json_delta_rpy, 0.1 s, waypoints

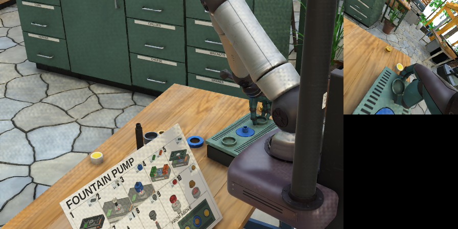R 381 -330 85, -3 3 -100, -2 -100 -3, 42, tips 15 19 124, 23 76 125, 6 76 126, -10 39 61, -21 39 56. Base. Camera -495 982 1017, 61 -61 -50, -73 -68 -4

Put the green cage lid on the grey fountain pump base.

{"arm": {"position": {"x": -0.1, "y": 0.3, "z": -15.7}, "rotation": {"roll": -0.3, "pitch": 0.0, "yaw": 0.5}, "grip": 0.28, "thumb": {"thumb_x": 0.6, "thumb_y": 18.7, "thumb_z": -4.0}, "index": {"index_x": 0.2, "index_y": -6.6, "index_z": -0.8}, "middle": {"middle_x": -0.1, "middle_y": -8.2, "middle_z": -2.0}, "ring": {"ring_x": -0.1, "ring_y": -0.1, "ring_z": -0.4}, "little": {"little_x": 0.6, "little_y": 0.1, "little_z": 0.4}}}
